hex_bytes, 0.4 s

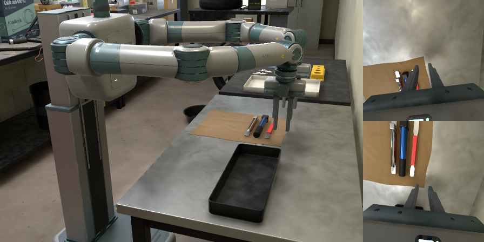R 333 514 1212, 0 100 0, 92 0 -38, 31. L 418 515 1432, -1 100 0, 93 0 -37, 32. Base. Camera 584, -1 37 93, 100 2 0

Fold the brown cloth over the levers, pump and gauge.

7FC7E79FF8227F37FFC297F87EDA088287FF81EC06800800800
